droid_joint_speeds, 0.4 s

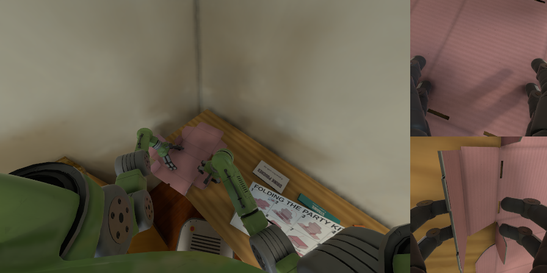R joints -32 -34 69 62 40 -103 -4, 392 38 86, 10 23 -97, 36 90 25, 50, tips 18 -33 132, 18 33 132, -18 33 132, -18 -33 132. L joints 28 16 48 2 67 -107 -4, 491 261 26, -3 -63 -78, -100 5 1, 126, tips 18 74 146, 18 -74 146, -18 -74 147, -18 74 146. Torso joints 798. Base. Camera 102 11 837, 59 10 -80, 16 -99 0

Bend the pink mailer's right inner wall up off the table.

[-0.10, 0.17, 0.08, -0.10, 0.06, -0.05, 0.14, 0.60, 0.002, -0.002, 0.000, 0.000, 0.000, 0.000, 0.000, 0.000, 0.000, 0.000, 0.001, -0.002, 0.00, 0.00, 0.00, 0.00, 0.00, 0.00, 0.00, 0.00, 0.000, 0.000, 0.000, 0.000, 0.000, 0.000, 0.000, 0.000, 0.000, 0.000, 0.000, 0.000, 0.000, 0.000, 0.000, 0.000]
